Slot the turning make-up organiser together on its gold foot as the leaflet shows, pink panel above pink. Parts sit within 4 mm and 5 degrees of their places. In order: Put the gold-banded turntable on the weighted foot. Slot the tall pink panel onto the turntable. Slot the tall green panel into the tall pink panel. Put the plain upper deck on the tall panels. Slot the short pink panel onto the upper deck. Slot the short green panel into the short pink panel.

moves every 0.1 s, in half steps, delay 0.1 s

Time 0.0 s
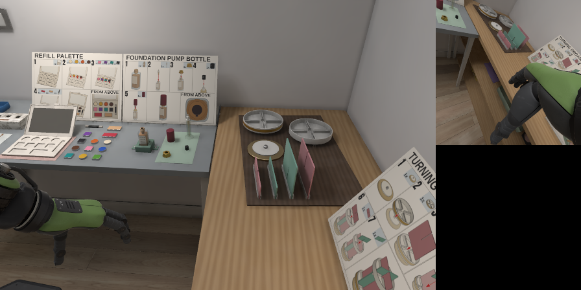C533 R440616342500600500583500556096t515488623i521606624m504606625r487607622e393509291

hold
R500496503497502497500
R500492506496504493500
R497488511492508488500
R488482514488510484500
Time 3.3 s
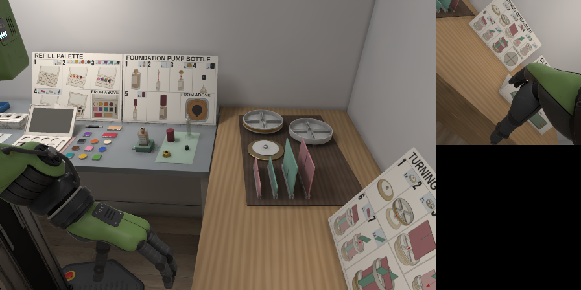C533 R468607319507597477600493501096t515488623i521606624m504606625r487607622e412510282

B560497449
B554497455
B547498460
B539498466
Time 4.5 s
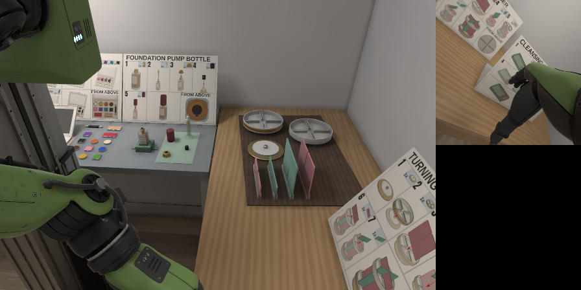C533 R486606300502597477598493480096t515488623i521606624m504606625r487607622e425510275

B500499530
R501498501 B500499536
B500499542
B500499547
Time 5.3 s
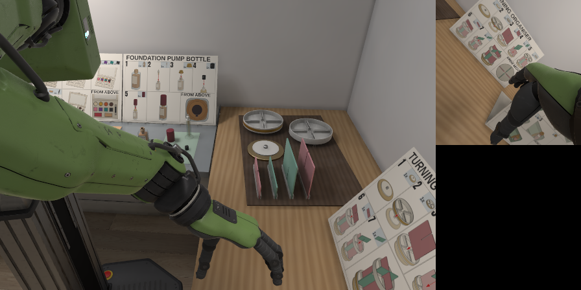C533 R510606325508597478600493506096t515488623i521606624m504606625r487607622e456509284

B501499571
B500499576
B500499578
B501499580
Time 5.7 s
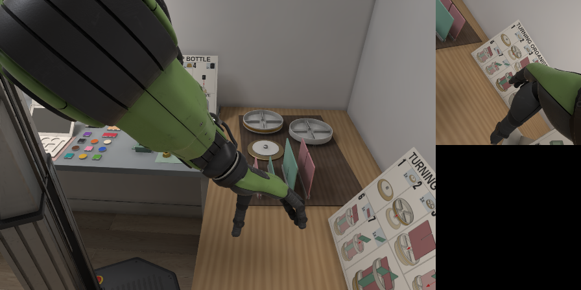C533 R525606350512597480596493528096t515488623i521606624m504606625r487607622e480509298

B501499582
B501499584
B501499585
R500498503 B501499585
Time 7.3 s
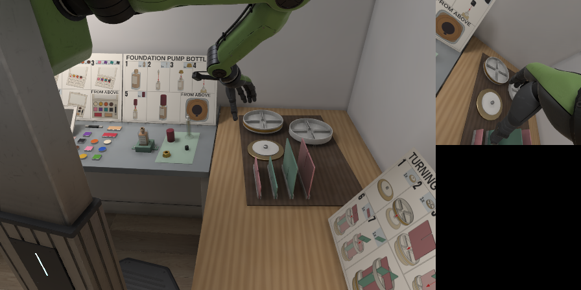C533 R517606470523597498534493594096t515488623i521606624m504606625r487607622e533509405

B501498546
B501498539
R500500497 B501498533
B501498527
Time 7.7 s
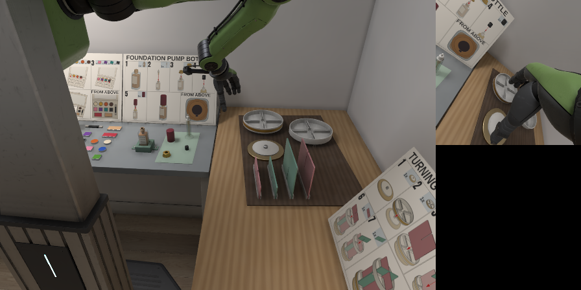C533 R507606485523597501521493597096t515488623i521606624m504606625r487607622e531509423

B501498521
B501498515
B501498508
hold
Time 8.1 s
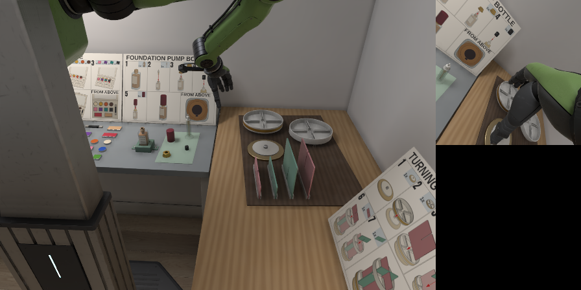C533 R503606491523597503516493598096t515488623i521606624m504606625r487607622e530509431

hold
hold
Rm500499500 B500500500
Ri498500500m500485500r500492501
Ri496500500m500453485r500462496
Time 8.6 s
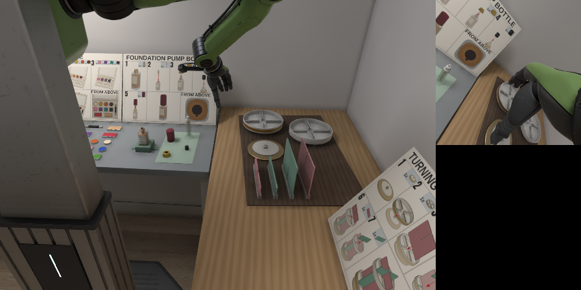C533 R503606491523597503516493599096t515488623i521606624m504606625r487607622e530509432

Ri495500500m501445465r502437471
Rm502459453r502447450
Ri498500500m502483465r503474454
Rr501496474
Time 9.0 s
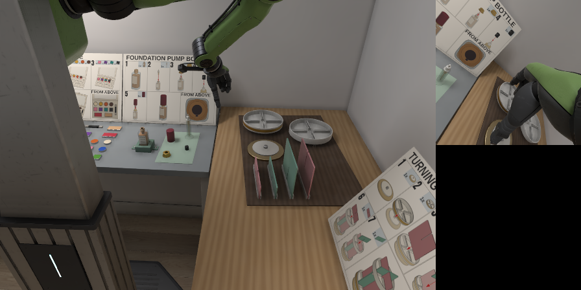C533 R503606491523597503516493599074t515488623i516604624m505548591r489544594e530509432

hold
Rr500501496
R501492501502502496500t500508501i500492501
R503478503505504490500t500503501i500496501m500500499
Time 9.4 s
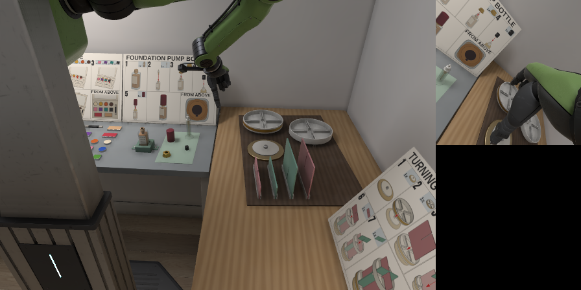C533 R503606491523597503516493599072t515488623i515605624m506543575r490540567e530509432

R511464514506506483500t500517503i500484503m500500497r500500498
R529454533511506476500t500505501i500496501m500500499r500500499
R547456552511504476500t500513502i500487502m500500499r500500499
R559470562509500480500t500496499i500503499m500500502r500500501
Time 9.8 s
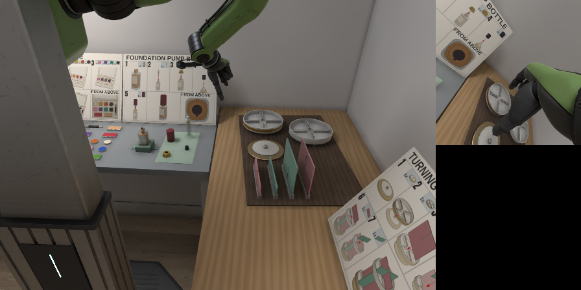C533 R506599495534594507518486597052t515501626i515592627m506543573r490540565e528505436

R568484568506496489500t500501500i500499500m500500501
R572494570504494499500t500511500i500489500m500500498r500500498
R570500566501492507500t500497499i500503499m500501500r500499500
R568502560500490514500t500505500i500495500m500500499r500500499
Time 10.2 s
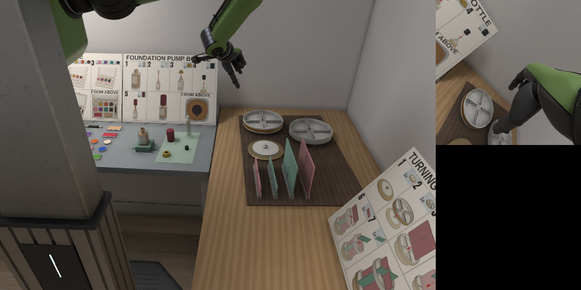C533 R520596509542590512515480597047t515504626i515588627m506543573r490540565e526500442

R562500551499490520500t500492498i500510498m500500502r500500501
R558496538498490524500i500506499
R555496525495488524500t500494499r500500501
R552494514492488524500
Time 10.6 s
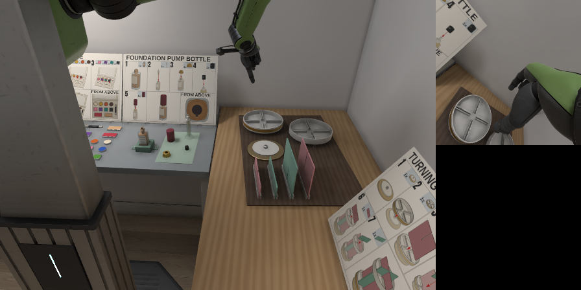C533 R534596521528595514510483598052t515501625i515593626m506543574r490540565e526498443

R549494506489488524500
R548492498485488522500
R538490497484490515500
R523494501486494508500
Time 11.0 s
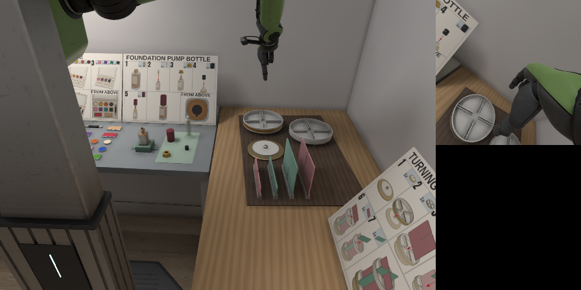C533 R545595522510599507504492600056t515499624i515595625m506544574r490540566e525498444

R510498505489498503500
R503500503
hold
hold
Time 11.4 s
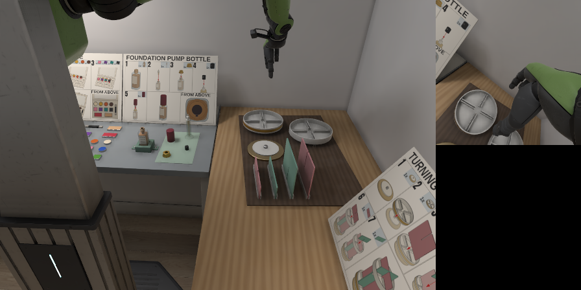C533 R548594522507600500501500600056t515499624i515595625m506544574r490540566e524497449

hold
hold
R497502500
R497510500e501510499
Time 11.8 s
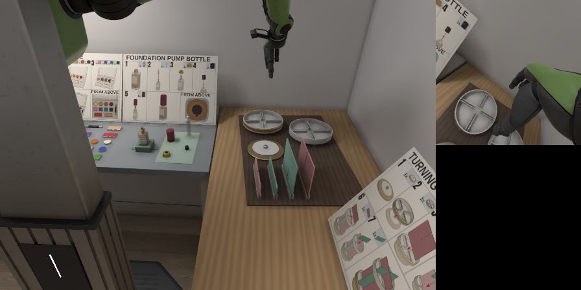C533 R548594522507600500501500600056t515499624i515595625m506544574r490540566e524497449

R500520500e501522499
R501530501e501534499
R501540501e500540500
R500550500e500544503
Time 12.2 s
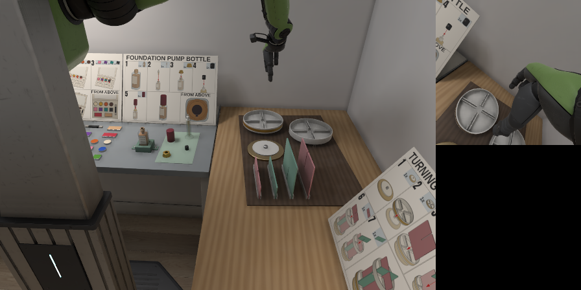C533 R548598522507600500501500600056t515499624i515595625m506544574r490540566e524501449

R500556500e498546504
R499552501e498544504
R500548503e499544501
R500546503e500544500
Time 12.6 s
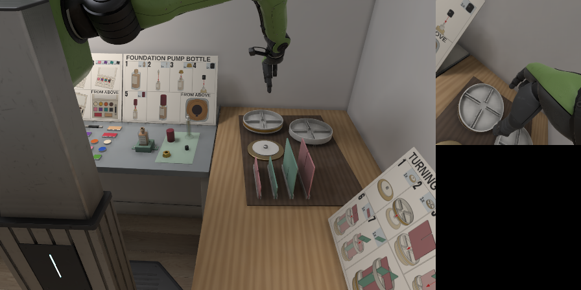C533 R548608521507600499502501600056t515499624i515595625m506544574r490540566e523512450

R501548501e500544500
R501548501e500544500
R501546501e500544500
R500546503e500544500
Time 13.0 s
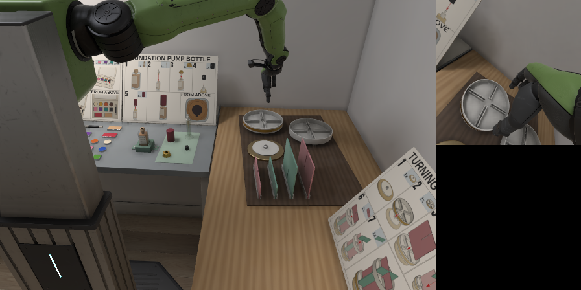C533 R548619521508600499502501600056t515499624i515595625m506544574r490540566e523522450

R500548503e500544500
R500546503e500544500
R500546503e500544500
R501548501e500544500
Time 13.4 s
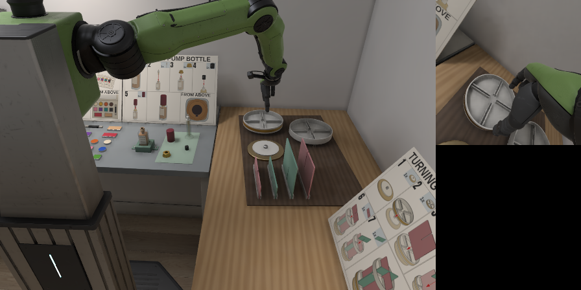C533 R548629522507600499502501600056t515499624i515595625m506544574r490540566e523532450

R501548501e500544500
R501548501e500544500
R500544503e500544500
R500538503e502544496
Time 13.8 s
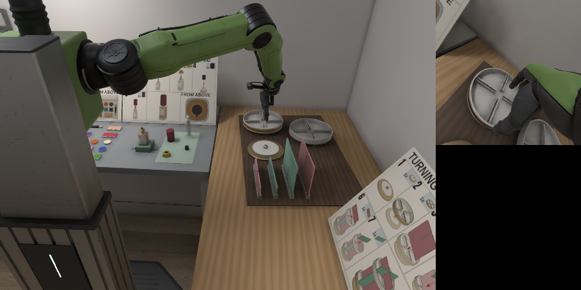C533 R548639522507600499502501600056t515499624i515595625m506544574r490540566e523542450

R501528501e503536494
R500516500e502522496
R499506499e501508499
hold
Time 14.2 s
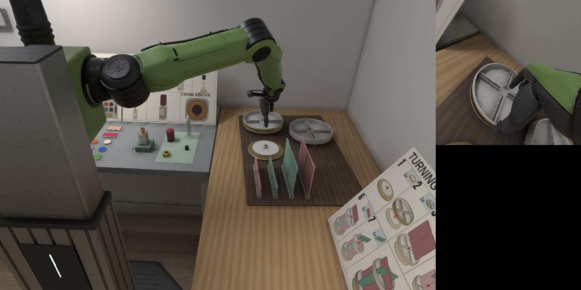C533 R548646522507600500501500600056t515499624i515595625m506544574r490540566e524549449

hold
R499504499
R500514500e501514499
R500528500e501532499
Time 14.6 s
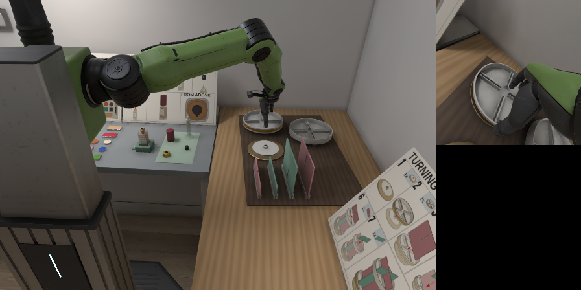C533 R548646522507600500501500600056t515499624i515595625m506544574r490540566e524549449

R500540500e500540500
R501538501e500540500
R499526501e500528500
Re500512500
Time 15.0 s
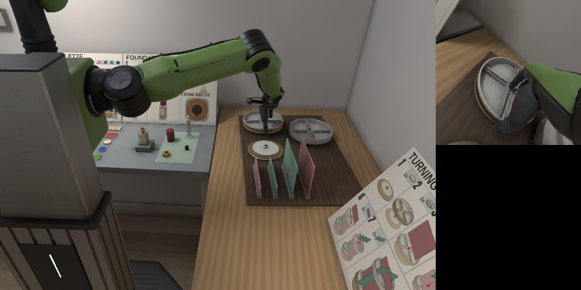C533 R548653522507600500501500600056t515499624i515595625m506544574r490540566e524556449

R499502499
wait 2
Rt500502500i500497500
Rt500505500i500495500
hold
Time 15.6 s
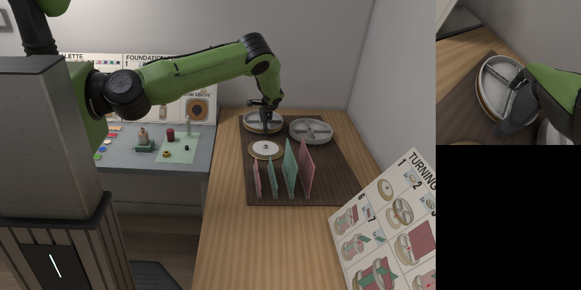C533 R548654522507600500501500600056t515499624i515595625m506544574r490540566e524558449

Rt500504500i500494500
Rt500504500i500494500
Rt500504500i500494500
Rt500499500i500493500
Ri500493501
Ri500493501
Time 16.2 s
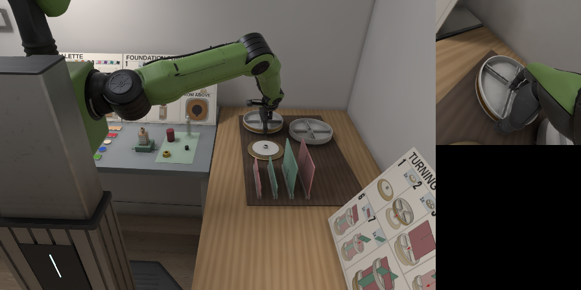C533 R548654522507600500501500600047t515504624i515588625m506544574r490540566e524558449

Rt500506500i501493500m500500499
Rt500514500i501486499m500500497r500500498
Rt501522499i502479498r500500497
Ri502479498m500500497
Rt500522499i502478498m500500497r500500497
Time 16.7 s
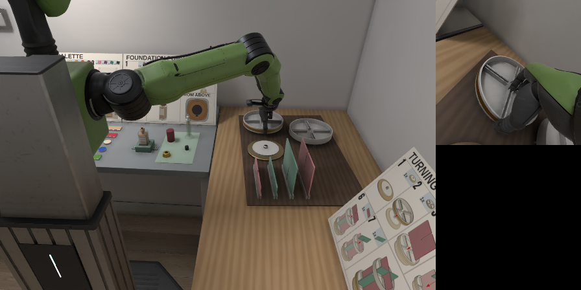C533 R548654522507600500501500600045t516505624i515585625m506544572r490540564e524558449

Rm500500497r500500497
Rm500500497
Rm500500497r500500497
hold
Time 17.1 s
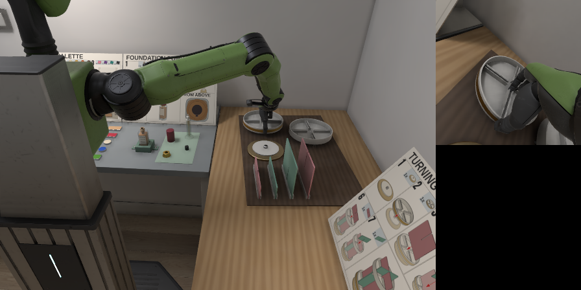C533 R548654522507600500501500600044t515505625i515585625m506544568r490540560e524558449

R500500500m500500497r500501497
R500492500e500492500
R500482500e500480500
R499470499m500501498r500501499e500470500
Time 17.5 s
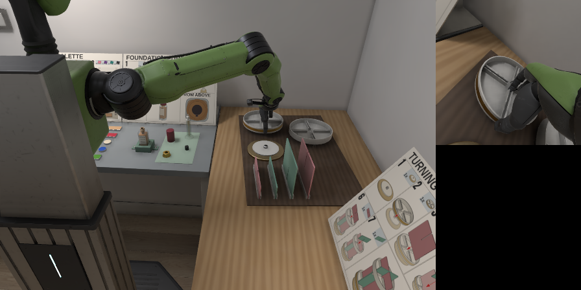C533 R548653522507600500501500600044t515505625i515585625m506544565r490541557e524557449

R497460500e500464500
R497452500e500458497
R500446500t502522499r500501499e502456496
R500440500e502454493
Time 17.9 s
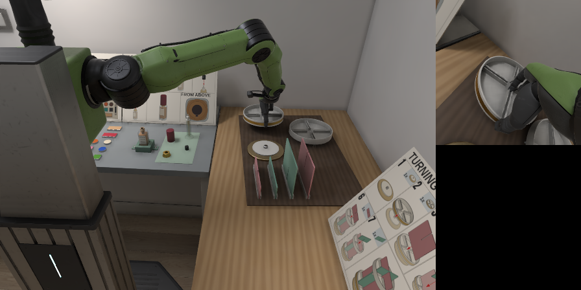C533 R548646522507600500501500600045t515505625i515585625m506545563r490542556e524549449

R499444499e503454494
R497448497e502456496
R497452497e502456496
R497448497e502456496
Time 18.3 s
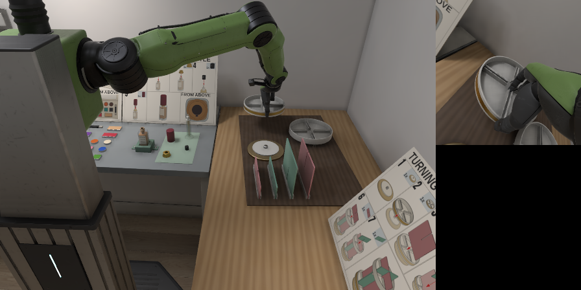C533 R548634522506600500500500600045t515505625i515585625m506545563r490543556e524539449

R497448497e502456496
R497448497e500456497
R497450497e500456497
R497450497e500456497
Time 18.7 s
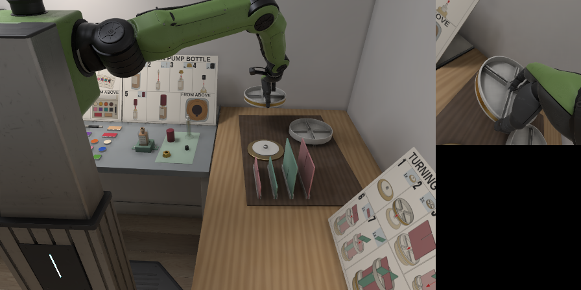C533 R548624522506600500500500600045t515505625i515585625m506545563r490543556e524529449

R499450496e500456497
R499450496e500456497
R497450497e500456497
R497450497e500456497
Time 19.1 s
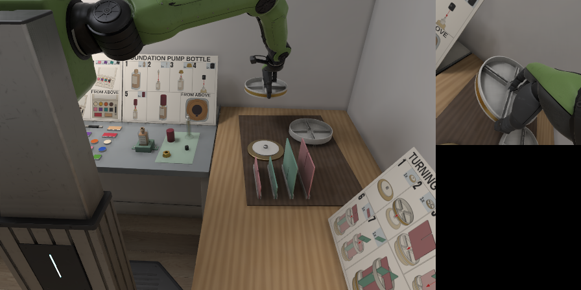C533 R548614522506600500500500600045t515505625i515585625m506545563r490543556e524519449

R497448497e500456497
R497450497t503522499e500456497
R497450497e500456497
R497450497e500456497
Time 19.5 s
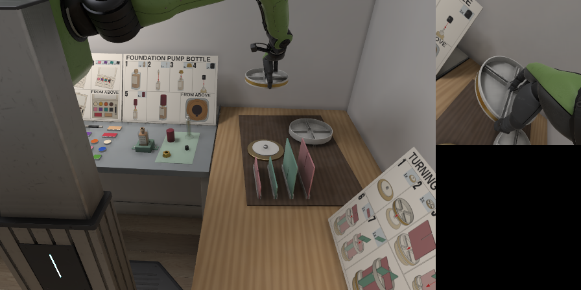C533 R548604522506600500501500600045t516505625i515585625m506545563r490543556e524509449

R497448497e500456497
R497450497e500456497
R497450497e500456497
R497452497e501456499
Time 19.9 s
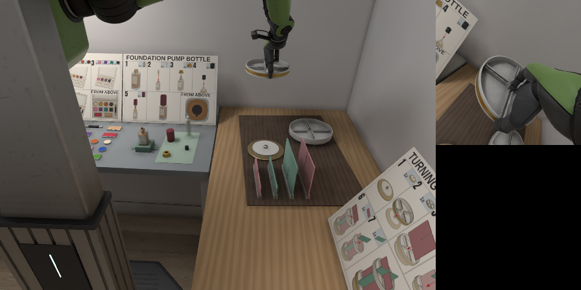C533 R548594522506600500501500600045t517505625i515585625m506545563r490543556e524499449

R497456497e500456500
R497464497t500522498e500460500
R499472499e500472500
R499484499e500486500
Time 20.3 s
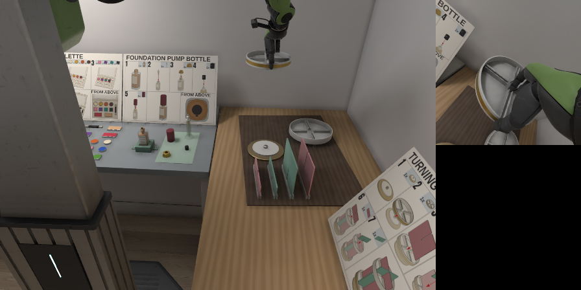C533 R548585522507600500501500600045t516505625i515585625m506545563r490543556e524489449

R500492500
hold
hold
hold
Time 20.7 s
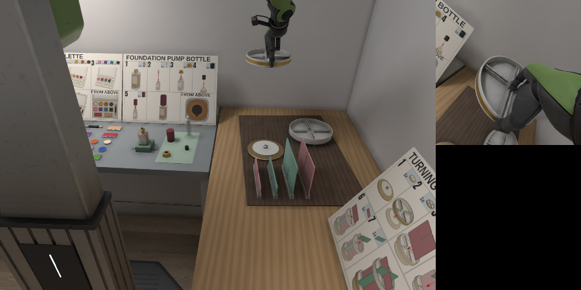C533 R548584522507600499501500600045t516505624i515585625m506545563r490543556e524487449

R496504482501496504500
R495514460501490510500
R496530438501488516500
R496540421502488520500
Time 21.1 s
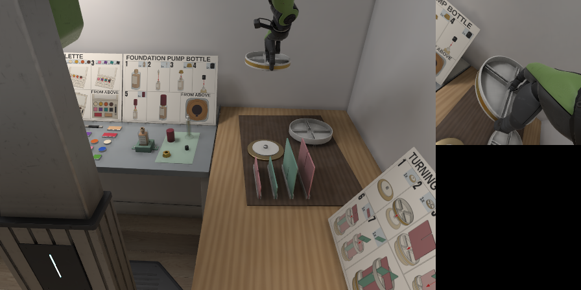C533 R547587516502600500496500600045t516505624i515585625m506545563r490543556e525489445

R495550414501488521500
R494554415500490517500
R492556419498494510500
R489560422498498504500
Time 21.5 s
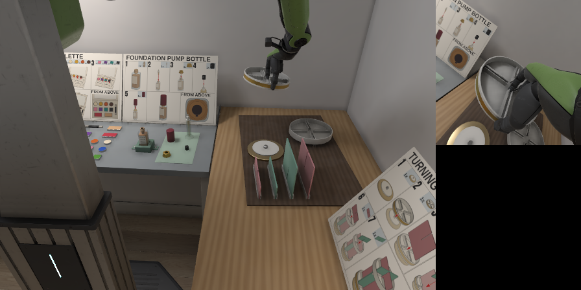C533 R546597500489599500489499599045t516505624i515585625m506545563r490543556e530500431

R488568426499504496500
R489574433499512490500
R490568446502520484500
R491560459502526482500
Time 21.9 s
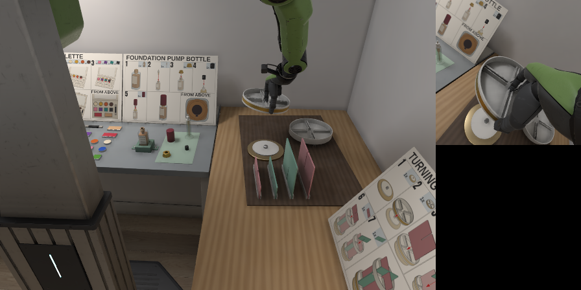C533 R544613483492600499494500600045t516505624i515585625m506545563r490543556e530509420

R490550469501530480500
R491538476502530482500
R492526483502524487500
R495514489502514493500
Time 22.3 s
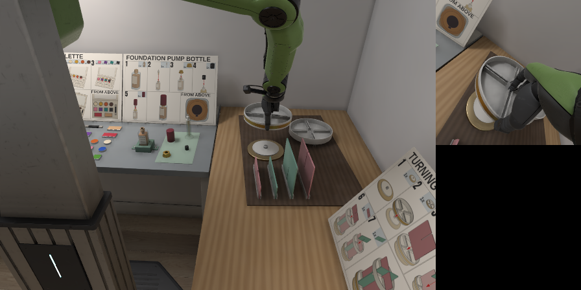C533 R543623476506600501516499599045t516505624i515585625m506545563r490543556e529518408

R497506497500506497500
hold
R499500501
hold
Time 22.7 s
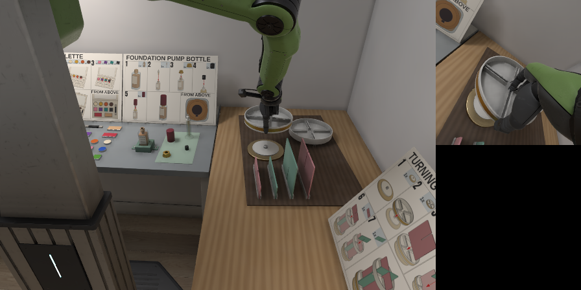C533 R542625475508600500520498598045t516505624i515585625m506545563r490543556e528521405

hold
R500500500501500499500
R501500501
hold
hold
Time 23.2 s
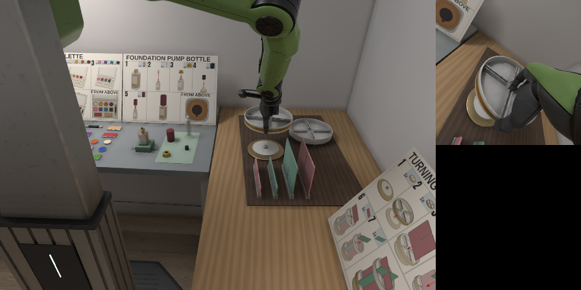C533 R542625475508600500520498598045t516505624i515585625m506545563r490543556e527521405

hold
R499502501
R499514501e501514501
R500530500e501530501
R500544500e497546494
